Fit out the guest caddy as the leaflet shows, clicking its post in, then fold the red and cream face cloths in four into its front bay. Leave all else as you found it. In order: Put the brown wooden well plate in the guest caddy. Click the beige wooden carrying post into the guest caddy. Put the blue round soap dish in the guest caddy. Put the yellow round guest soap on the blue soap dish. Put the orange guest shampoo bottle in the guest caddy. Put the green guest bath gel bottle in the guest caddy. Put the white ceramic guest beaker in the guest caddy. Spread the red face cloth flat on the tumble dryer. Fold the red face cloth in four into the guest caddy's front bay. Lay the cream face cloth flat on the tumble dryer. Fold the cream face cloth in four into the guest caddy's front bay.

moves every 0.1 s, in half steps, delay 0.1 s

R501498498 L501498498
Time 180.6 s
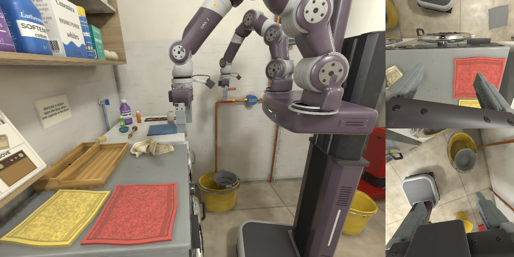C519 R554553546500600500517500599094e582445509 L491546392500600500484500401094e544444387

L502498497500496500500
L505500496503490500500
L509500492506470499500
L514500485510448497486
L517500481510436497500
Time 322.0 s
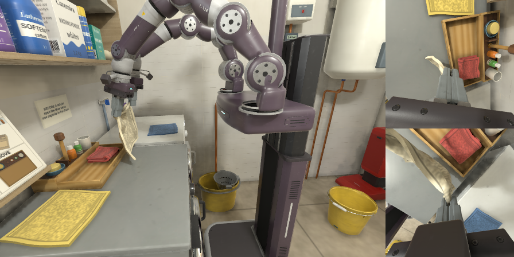C519 R424539458483598496421489560005e498456469 L422538411470595498410472534003e497448398

hold
hold
hold
L503498500
L501498498500502500500
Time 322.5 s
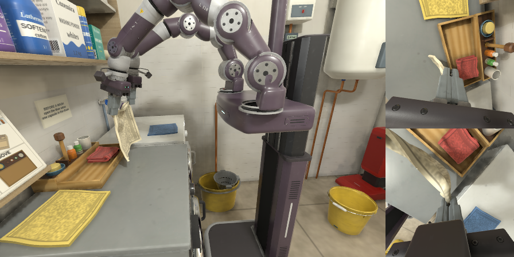C519 R424537457483599497421488561005e497455469 L421536410469595498412472538003e497448397

hold
L503498500
hold
hold
hold
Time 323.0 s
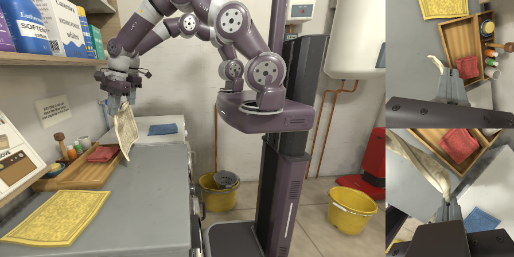C519 R424537457483599497421488561005e497455469 L421536410469595499412472538003e497448397

hold
hold
hold
hold
hold
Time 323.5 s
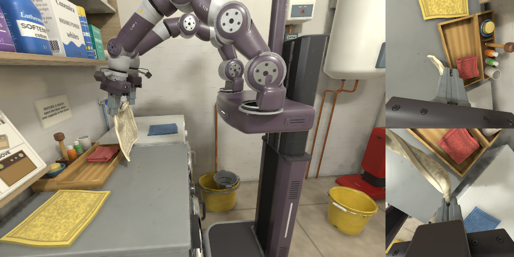C519 R424537457483599497421488561005e497455469 L421536410469595499412472538003e497448397

hold
hold
hold
hold
hold
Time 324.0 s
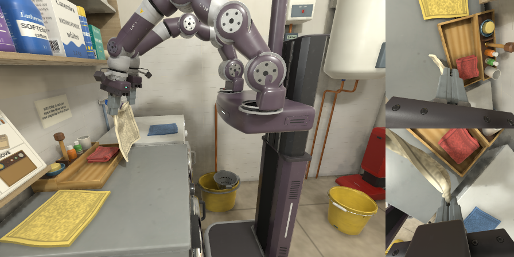C519 R424537457483599497421488561005e497455469 L421536410469595499412472538003e497448397

hold
hold
hold
hold
hold
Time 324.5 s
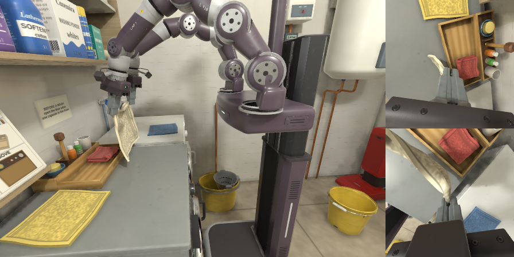C519 R424537457483599497421488561005e497455469 L421536410469595499412472538003e497448397

hold
hold
hold
hold
hold
